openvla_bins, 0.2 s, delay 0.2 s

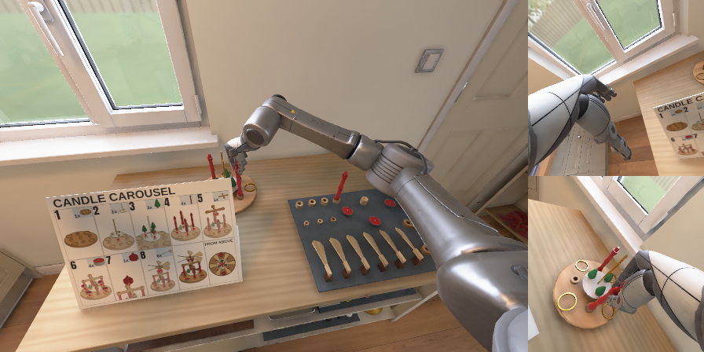R -92 -24 701, -2 73 68, -64 -54 56, 5, tips 16 36 134, 17 65 135, 7 48 68, -11 46 60. L -539 -32 281, 0 75 66, 41 60 -68, 104, tips 9 10 133, 25 -112 135, 6 -113 135, -11 -113 131. Base. Camera 1388, 0 -75 -66

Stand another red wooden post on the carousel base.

128 129 129 128 128 128 0 128 128 128 128 128 128 128 128 128 128 128 128 128 128 128 128 128 128 255 128 128 128 128 128 128 128 128 128 128 128 128 128 128 128
